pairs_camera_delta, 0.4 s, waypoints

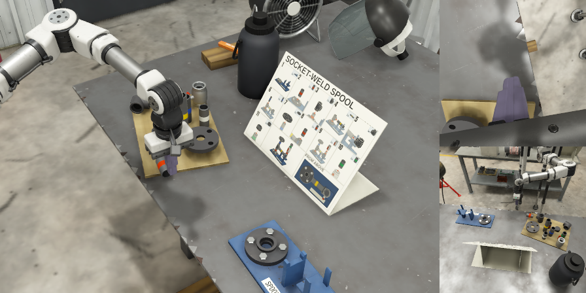R -122 57 1321, 1 76 65, -87 33 -37, 0. Base. Camera 1045, -1 -75 -66

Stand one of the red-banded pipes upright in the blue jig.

position x=-10 y=-5 z=+43 rotation rx=+11.7 ry=-0.8 rz=+6.1 grip=+40
